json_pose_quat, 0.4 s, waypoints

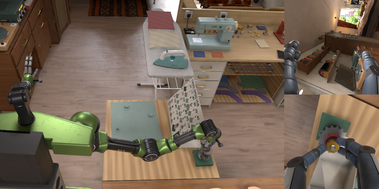R 253 -911 900, 0 0 -100, -50 87 0, 20, tips 0 -19 145, 12 18 147, -12 19 147. L 642 220 1121, 95 0 32, 32 0 -95, 126, tips 0 75 145, 12 -74 147, -12 -74 147. Base. Camera -622 -440 2203, 70 -3 -71, 3 -100 7
{"right": {"position": [0.253, -0.911, 0.900], "rotation": [0.002, 0.257, -0.966, 0.002], "gripper": 0.020, "thumb": [0.000, -0.019, 0.145], "index": [0.012, 0.018, 0.147], "middle": [-0.012, 0.019, 0.147]}, "left": {"position": [0.642, 0.220, 1.121], "rotation": [0.574, -0.412, 0.413, -0.575], "gripper": 0.126, "thumb": [0.000, 0.075, 0.145], "index": [0.012, -0.074, 0.147], "middle": [-0.012, -0.074, 0.147]}, "base": [0.000, 0.000, 0.000]}

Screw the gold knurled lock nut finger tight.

{"right": {"rotation": [-0.001, 0.628, -0.778, 0.000], "gripper": 0.031, "thumb": [0.000, -0.024, 0.145], "index": [0.012, 0.024, 0.146], "middle": [-0.012, 0.024, 0.146]}, "left": {"rotation": [0.574, -0.412, 0.412, -0.575]}}
